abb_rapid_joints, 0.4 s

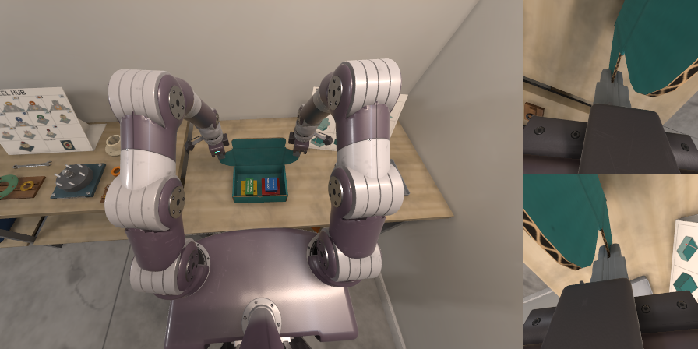R joints -2 31 11 106 0 26 -76, 471 -177 1045, 12 0 -99, 97 -21 11, 2. L joints -8 32 11 103 0 27 -70, 477 134 1042, 11 -1 -99, -97 -21 -10, 2. Torso joints 821. Base. Camera 5 -4 1680, 50 -3 -86, -6 -100 0
T_ROB_R: MoveAbsJ [-1.7,30.8,10.8,106.1,0.0,25.6,-76.4], vmax, fine, tool0;
T_ROB_R: g_MoveTo 1.8;
T_ROB_L: MoveAbsJ [-7.5,32.3,11.1,103.0,-0.1,27.4,-70.5], vmax, fine, tool0;
T_ROB_L: g_MoveTo 1.7;
Set_torso [821.0];
Set_base [0.0,0.0,0.0];

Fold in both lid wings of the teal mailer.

T_ROB_R: MoveAbsJ [-3.1,28.1,13.1,110.2,-0.1,22.0,-45.1], vmax, fine, tool0;
T_ROB_R: g_MoveTo 0.0;
T_ROB_L: MoveAbsJ [-9.0,29.8,13.0,106.6,0.5,24.9,-39.6], vmax, fine, tool0;
T_ROB_L: g_MoveTo 0.1;
Set_torso [820.0];
Set_base [0.2,-0.1,0.0];
